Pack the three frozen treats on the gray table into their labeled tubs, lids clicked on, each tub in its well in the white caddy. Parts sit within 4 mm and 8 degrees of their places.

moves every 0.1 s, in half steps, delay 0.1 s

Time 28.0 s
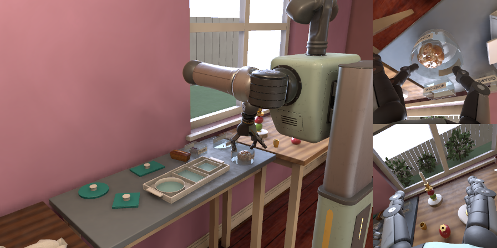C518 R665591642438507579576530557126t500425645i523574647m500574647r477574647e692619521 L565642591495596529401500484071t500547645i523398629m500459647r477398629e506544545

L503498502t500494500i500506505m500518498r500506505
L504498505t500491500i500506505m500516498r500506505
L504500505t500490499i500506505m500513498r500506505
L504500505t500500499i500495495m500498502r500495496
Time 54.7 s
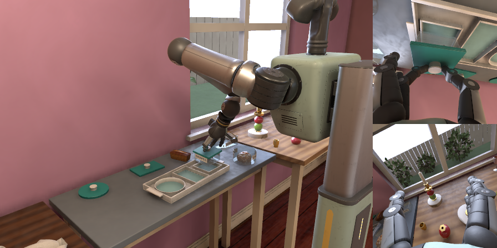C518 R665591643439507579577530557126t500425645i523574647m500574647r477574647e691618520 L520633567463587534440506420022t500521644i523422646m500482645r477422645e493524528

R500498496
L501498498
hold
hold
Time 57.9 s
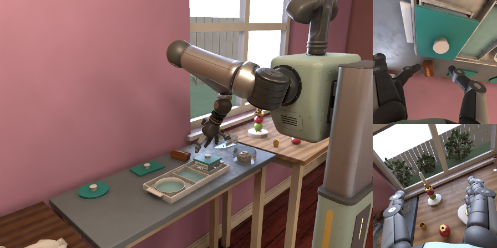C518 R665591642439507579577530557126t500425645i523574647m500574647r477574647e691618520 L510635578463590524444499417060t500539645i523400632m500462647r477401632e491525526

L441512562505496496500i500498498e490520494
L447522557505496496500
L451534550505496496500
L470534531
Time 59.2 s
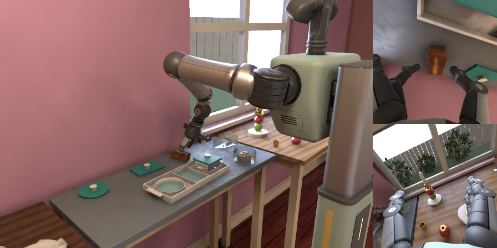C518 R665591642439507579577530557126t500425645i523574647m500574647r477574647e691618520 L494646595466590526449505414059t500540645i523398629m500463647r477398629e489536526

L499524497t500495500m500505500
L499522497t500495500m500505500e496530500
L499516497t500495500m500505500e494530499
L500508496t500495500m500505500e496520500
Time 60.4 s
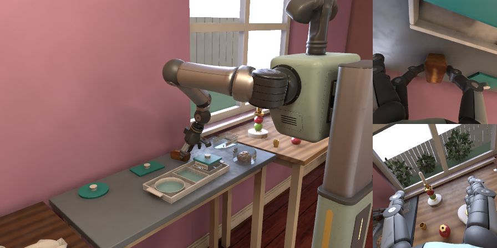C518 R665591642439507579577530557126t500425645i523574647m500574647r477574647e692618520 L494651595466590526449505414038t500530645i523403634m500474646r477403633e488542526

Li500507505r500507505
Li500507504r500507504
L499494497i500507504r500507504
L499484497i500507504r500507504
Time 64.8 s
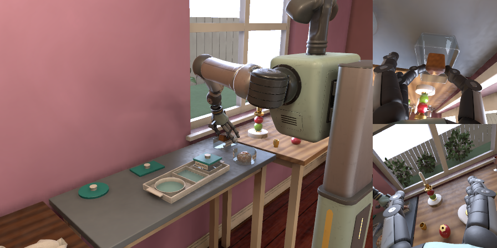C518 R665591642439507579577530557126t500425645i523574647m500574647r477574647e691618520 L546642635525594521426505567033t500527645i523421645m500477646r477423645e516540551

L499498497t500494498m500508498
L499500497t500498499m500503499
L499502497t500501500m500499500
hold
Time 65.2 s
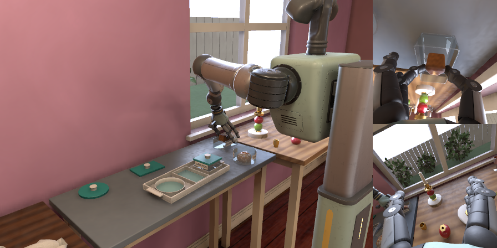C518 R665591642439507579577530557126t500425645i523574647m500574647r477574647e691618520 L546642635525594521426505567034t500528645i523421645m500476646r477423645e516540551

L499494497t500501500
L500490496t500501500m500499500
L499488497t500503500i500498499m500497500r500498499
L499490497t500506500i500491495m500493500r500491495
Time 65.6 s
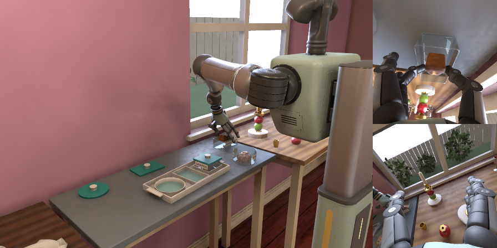C518 R665591642439507579577530557126t500425645i523574647m500574647r477574647e691618520 L546642635525594521426505567038t500529645i523421645m500474646r477423645e516539551

L499492497t500507500i500486492m500493500r500484491
Lt500504500i500486492m500496500r500485492
Lt500501500i500487491r500485490
Li500492493r500489492
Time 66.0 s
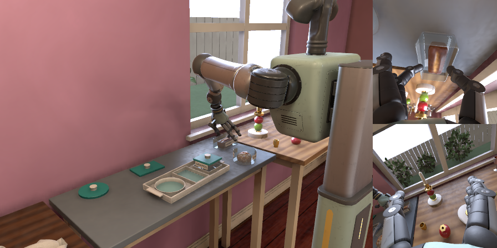C518 R665591642439507579577530557126t500425645i523574647m500574647r477574647e691618520 L546641635525594521426505567049t500535645i523408638m500468646r477409638e516539551

L501498498t500498500i500493494m500501500r500492494
L503498502t500495500m500505500
L508498507501500503500t500492500m500508500
L510500511t500489500m500511500
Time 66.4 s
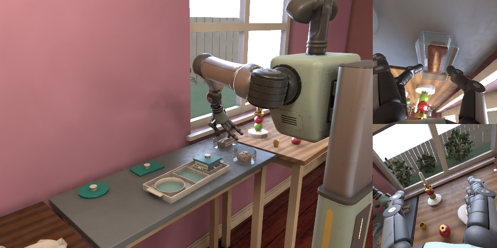C518 R665591642439507579577530557126t500425645i523574647m500574647r477574647e691618520 L546641636525594521426505567045t500532645i523400632m500470646r477397629e518539551

L512498514502500501500t500488500i500498498m500512500
L514500516502500501500t500488500m500512500
L514500516503500502500t500494500m500505500
L515504514t500496499i500499499m500506498r500501501
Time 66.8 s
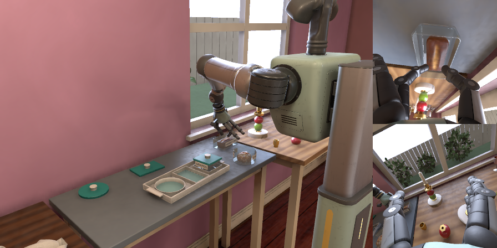C518 R665591642439507579577530557126t500425645i523574647m500574647r477574647e691618520 L549641640524595522426503567019t500520645i523399631m500483647r477398629e522541554

L512506514502500501500t500499500i500498498m500501500r500500499
L510510511t500496500m500504500
L508510507502500501500t500496500r500499499
L505512503t500499500m500501500e509522505
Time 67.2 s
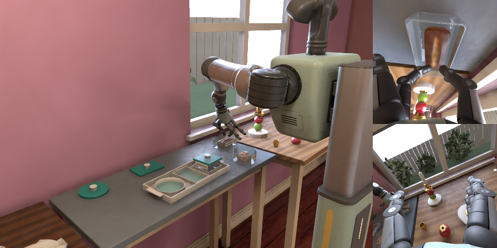C518 R665591642439507579577530557126t500425645i523574647m500574647r477574647e691618520 L551643643523595523426502567013t500517645i523400632m500486646r477400632e526543556

L502514501t500496499i500499499m500506498r500498498e507526504
L498512499t500498500i500497497m500501500r500497497e506520501
L499508497t500498499i500498498m500503499r500498498e503516502
L501506494t500495498i500500499m500506498r500500499
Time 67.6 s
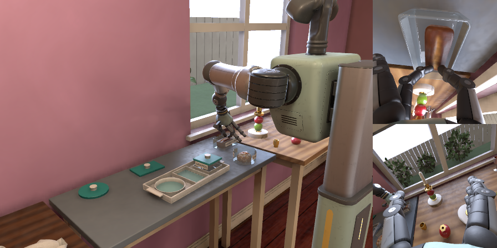C518 R665591642439507579577530557126t500425645i523574647m500574647r477574647e691618520 L552645644523594523426501567006t500514644i523401632m500490645r477401632e527547556

L502504492t500493497i500503503m500510496r500504503
L503502490i500505504r500506505
L502500489t500503502i500496497m500493503r500497498
Lr500493495
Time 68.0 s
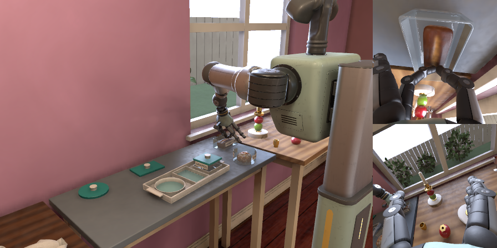C518 R665591642439507579577530557126t500425645i523574647m500574647r477574647e691618520 L552646643523595523426501567000t500510643i523405636m500496643r477407637e525547556

L500498496i500494495m500493503r500494495
L500488496t500503502i500496496m500495502r500496496
L500478496i500497497m500495502r500495496
L499478497m500498501
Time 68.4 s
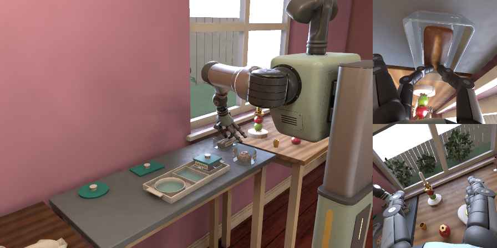C518 R665591642439507579577530557126t500425645i523574647m500574647r477574647e691618520 L553645642523595523426501567007t500514645i523400631m500489646r477401632e525546555

L499488497t500499500i500496496
L499494497t500499500i500496496
hold
hold
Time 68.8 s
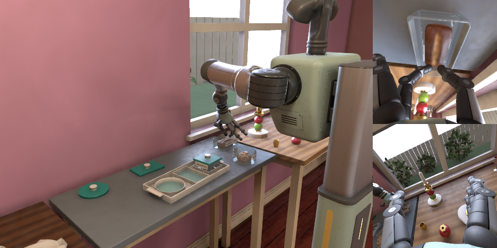C518 R665591642439507579577530557126t500425645i523574647m500574647r477574647e691618520 L553643642523595523426501567008t500514645i523400632m500487647r477397629e524545555

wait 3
L494482494t500503500m500498500
L485470486t500506500m500495500
L456468469500496500500t500509500m500491500
L431476448500492500500t500511500m500489500
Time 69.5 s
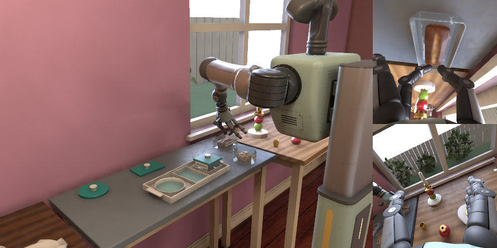C518 R665591643439507579577530557126t500425645i523574647m500574647r477574647e691618520 L550639640523595523426501567014t500517645i523400632m500485647r477397629e519541552

L416482442503488499500t500512500m500488500
L415490439503488499500t500511500m500490500
L415492439500486500500
L415494439500486500500e438484441
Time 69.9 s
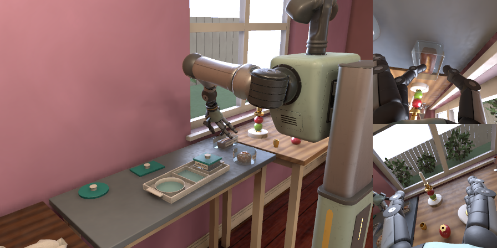C518 R665591642439507579577530557126t500425645i523574647m500574647r477574647e691618520 L532636628520594527420500560039t500529645i523400632m500472647r477397629e500537539

L417498440500486500500
L415498439503484499500
L415498439503484499500
L413498440503482499500
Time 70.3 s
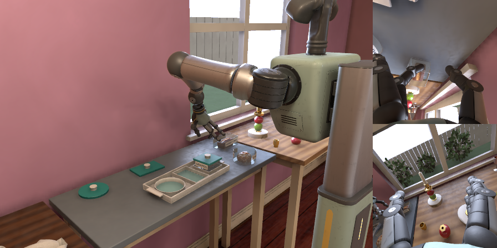C518 R665591642439507579577530557126t500425645i523574647m500574647r477574647e692618520 L513635615517594530413500550044t500532645i523400632m500470647r477397629e487535524

L414500441501482498500e459498433
L415500439501484498500e465494434
L415498439503484499500
L414498441503482499500
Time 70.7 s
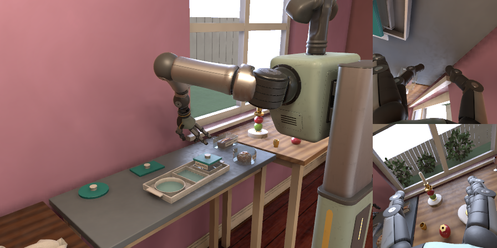C518 R665591642439507579577530557126t500425645i523574647m500574647r477574647e691618520 L494636602514593533408500538044t500532645i523400632m500470647r477397629e479534508

L415500439503482499500
L415500439503484499500
L414502441503486499500e483504436
L414504441503486499500
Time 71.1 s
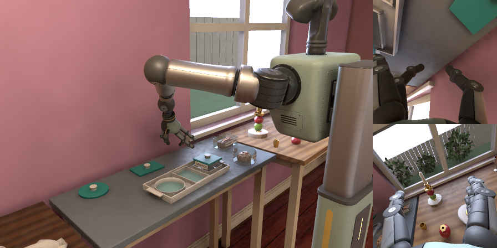C518 R665591642439507579577530557126t500425645i523574647m500574647r477574647e691618520 L476636588510592537403500526044t500532645i523400632m500470647r477397629e474536492

L418508443504486498500e488520439
L418516443504486498500e489528444
L423530446503488499500
L432540454503490499500
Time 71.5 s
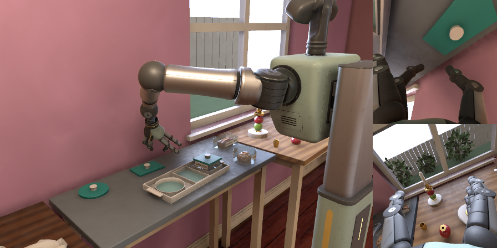C518 R665591642439507579577529557126t500425645i523574647m500574647r477574647e691618520 L457639575507591540401501516044t500532645i523400632m500470647r477397629e472541480

L456544469500492500500
L482532487500496500500
L498518496
L501508498
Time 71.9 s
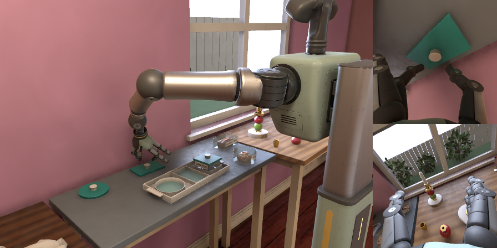C518 R665591642439507579577530557126t500425645i523574647m500574647r477574647e691618520 L449648570506591541401502511044t500532645i523400632m500470647r477397629e472545479

hold
hold
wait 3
L503498499
hold
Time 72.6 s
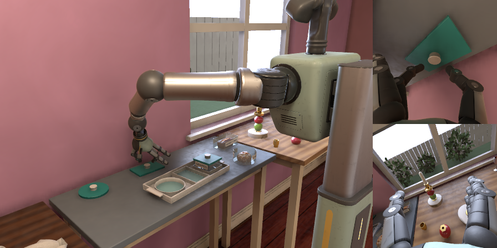C518 R665591642439507579577530557126t500425645i523574647m500574647r477574647e691618520 L449648570506591541401501511044t500532645i523400632m500470647r477397629e472545479

L503498499
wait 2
L501504498t500497500i500497497m500502500
L502512497502498501500t500494500m500506500
L503518495t500490500m500509500
L501520494502500501500t500494500m500506500
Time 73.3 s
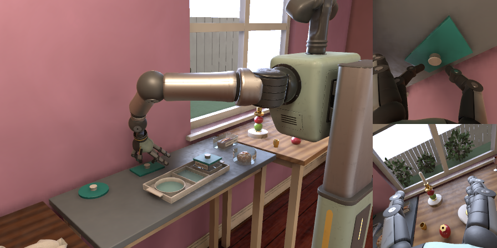C518 R665591642439507579577530557126t500425645i523574647m500574647r477574647e691618520 L449650569505591542401501511038t500529645i523401632m500473647r477397629e472547479

L502518497502500501500t500494500m500506500
L501516498t500496499m500504499
L503508499t500489496i500498499m500516494r500502502
Lt500482493i500501501m500527488r500505505
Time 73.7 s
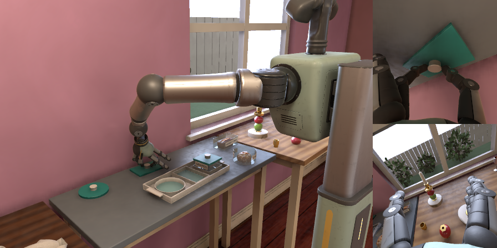C518 R665591642439507579577530557126t500425645i523574647m500574647r477574647e691618520 L449653569504590543401500510027t500522645i523401632m500478647r477397629e472548479

Lt500480492i500505504m500531486r500506505
Li500507505r500507505
Li500507505r500506505
Li500507505m500529487r500507505
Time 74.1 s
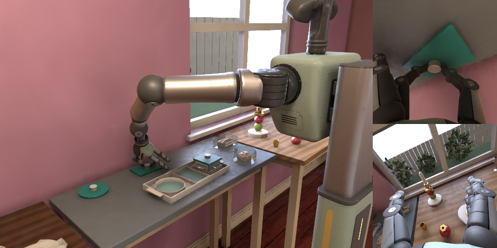C518 R665591642439507579577530557126t500425645i523574647m500574647r477574647e691618520 L449654569504590543401500511023t500520644i523406636m500480646r477405635e472548479

Li500507504r500507504
L502498497t500482493i500507504m500528487r500506504
L502490497i500505503r500507504
L503468499i500506503r500507504
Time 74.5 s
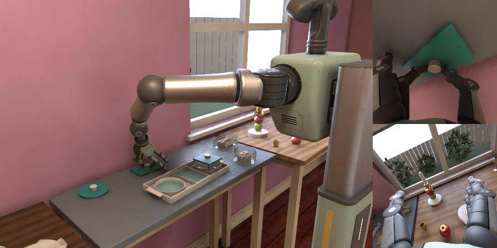C518 R665591642439507579577530557126t500425645i523574647m500574647r477574647e691618520 L449654569504590542401500511023t500520644i523414641m500480646r477412640e472548479

L509442505t500488496m500520492
L525422513500498500500t500493498m500513496r500505502
L542416523i500504502r500504502e502458497
L559428538500498500500r500504502e503462514
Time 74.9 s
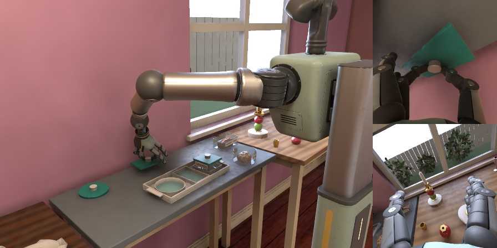C518 R665591642439507579577529557126t500425645i523574647m500574647r477574647e691618520 L453641571504590543400500509023t500521644i523419644m500480646r477419644e472541476

L574446547i500503501e504472528
L581464552500498500500
L584476554500498500500
L585486552498498499500
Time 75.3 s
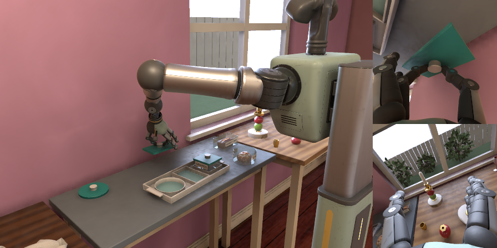C518 R665591642439507579577530557126t500425645i523574647m500574647r477574647e691618520 L469630582503590543400500508024t500522644i523423645m500480646r477422645e473537484

L587490553500498500500
L588496556500496500500e513496567
L590498557e520492575
L586498555500498500500e522496572
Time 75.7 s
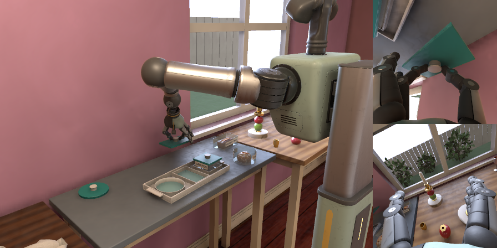C518 R665591642439507579577530557126t500425645i523574647m500574647r477574647e691618520 L488629595503591542400500506024t500522644i523423645m500480646r477422645e476536498

L584496554e525502571
L587496553501496498500e530502574
L587500553e537502578
L587500553502498501500e543502580
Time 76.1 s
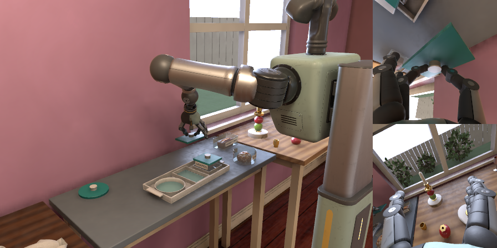C518 R665591642439507579577530557126t500425645i523574647m500574647r477574647e691618520 L506629608502591542400501503024t500522644i523423645m500480646r477422645e482536515

L586498555502498501500
L586498555
L584500554500496500500
L587502553
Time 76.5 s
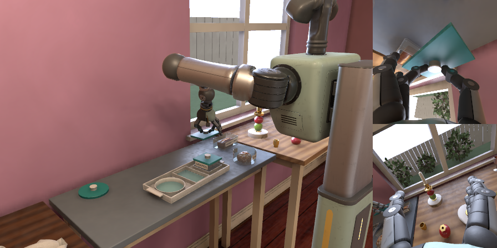C518 R665591642439507579577530557126t500425645i523574647m500574647r477574647e691618520 L525629621501591542400500502024t500522644i523423645m500480646r477422645e493537531

L587504553e570506570
L583508553500498500500
L579512548
L552518529
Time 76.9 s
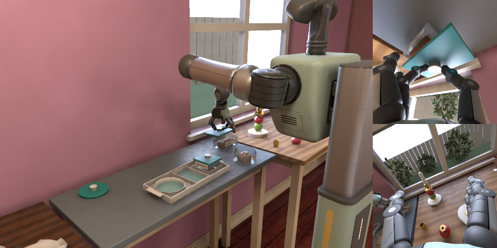C518 R665591642439507579577530557126t500425645i523574647m500574647r477574647e691618520 L544631633500591542400500500024t500522644i523423645m500480646r477422645e508540546

L526518516503500499500
L509514505
L503506499
hold
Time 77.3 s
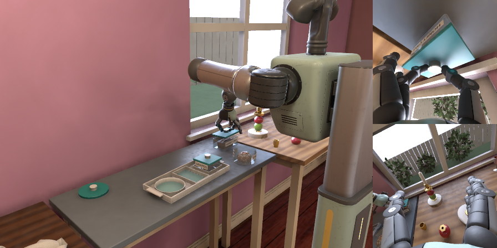C518 R665591642439507579577530557126t500425645i523574647m500574647r477574647e691618520 L549635637500591542400500499024t500522644i523423645m500480646r477422645e512543548

hold
hold
hold
hold
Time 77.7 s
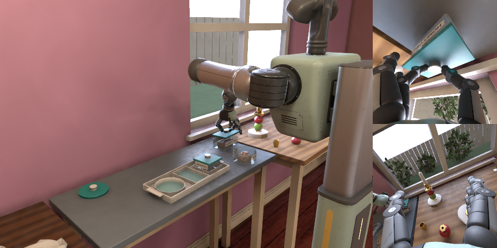C518 R665591642439507579577530557126t500425645i523574647m500574647r477574647e691618520 L549635637500590543400500500024t500522644i523423645m500480646r477422645e512543548

L499498495
L499498495
hold
hold
L499510502501498503500
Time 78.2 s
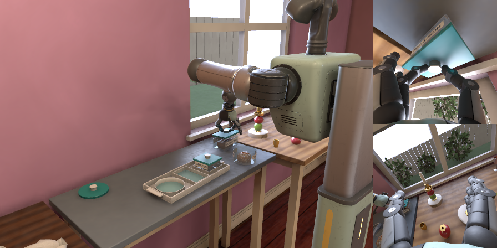C518 R665591642439507579577530557126t500425645i523574647m500574647r477574647e691618520 L549635637500590543400500500024t500522644i523423645m500480646r477422645e511543548

L498520503503498507500
L499522502
L498518499501498503500
L499516497
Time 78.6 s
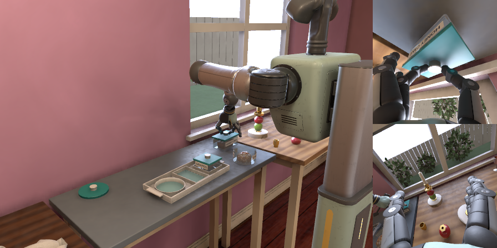C518 R665591643439507579577530557126t500425645i523574647m500574647r477574647e691618520 L549639638497590543400497499024t500522644i523423645m500480646r477422645e513545549

L499516497
L499520497
L499528497t500489497m500515495
L499532497t500486495i500499500m500519493
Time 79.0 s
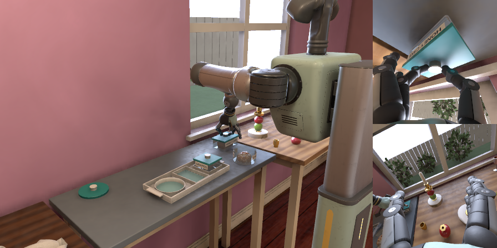C518 R665591642439507579577530557126t500425645i523574647m500574647r477574647e691618520 L549641638496589545400497498024t500522644i523423645m500481645r477422645e514547550

L498532496t500482493m500524490
Lt500479492m500529487
Lt500476490m500532484
L498520496t500475490m500534484
L499508495i500501500e501498503
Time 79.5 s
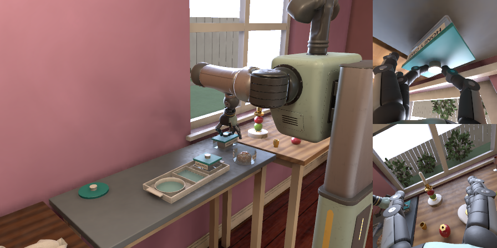C518 R665591642439507579577530557126t500425645i523574647m500574647r477574647e691618520 L549641638495589545400496498023t500522644i523422645m500481645r477422645e514548550

L499490495e500484500
L500474496
L499460497
L500460496t500478491m500533484
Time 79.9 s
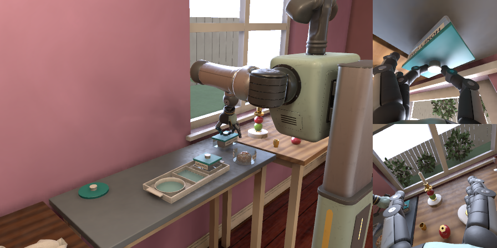C518 R665591643439507579577530557126t500425645i523574647m500574647r477574647e691618520 L549637638496590543400497498022t500521644i523423645m500481645r477422645e514544550

L500474496t500483494i500501500m500526489r500501500
Lt500488496i500502501m500519493r500502500
Lt500486495i500501500m500521492r500501500
Lt500484494i500499500m500523490
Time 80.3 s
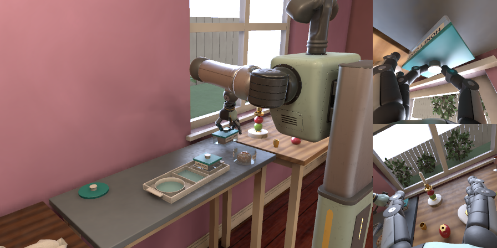C518 R665591642439507579577530557126t500425645i523574647m500574647r477574647e691618520 L549634638496590543400497498023t500521644i523424646m500481645r477424646e513542549

Lt500482493m500526489r500499500
L500492496t500481492m500528487
L499478495500498500500r500499500
L496460491498494499500m500527488
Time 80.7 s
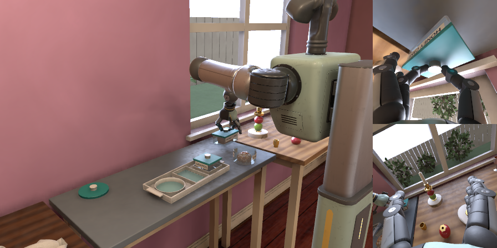C518 R665591642439507579577530557126t500425645i523574647m500574647r477574647e691618520 L549633638496590543400497497022t500521644i523423645m500481645r477423645e513541549

L489436479498486496500t500481493
L481420462496478495500
L467430438493472496500e472456473
L457452420493466496500e461466464
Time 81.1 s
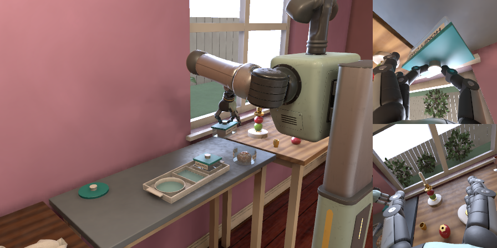C518 R665591642439507579577530557126t500425645i523574647m500574647r477574647e691618520 L545618630492592539402500482022t500521644i523423645m500481645r477422645e508533545

L455476416496464495500e457482462
L454490418496464495500t500482493m500526489e461490464
L456496419495464497500e466478463
L458498423495464497500e478466468
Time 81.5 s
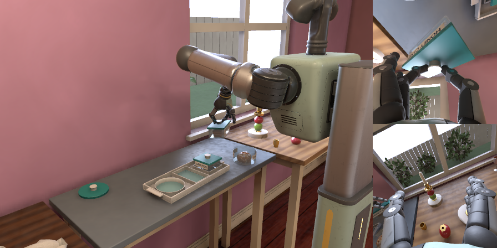C518 R665591642439507579577530557126t500425645i523574647m500574647r477574647e691618520 L535615612486593534410502456022t500521645i523423645m500481645r477422645e499528536

L459500421495464497500e485456467
L461498422497464498500t500483493m500525489e485462467
L460498424497464501500e488462469
L460498427498464499500e492466471
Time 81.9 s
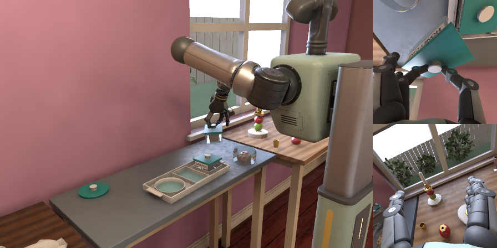C518 R665591642439507579577530557126t500425645i523574647m500574647r477574647e691618520 L526615596478594527425502433022t500521644i523423645m500481645r477422645e495520528

L461498429498464499500e493464470
L460498427498464499500e492466467
L460498424499464502500e490470466
L460498424501464503500e494468468
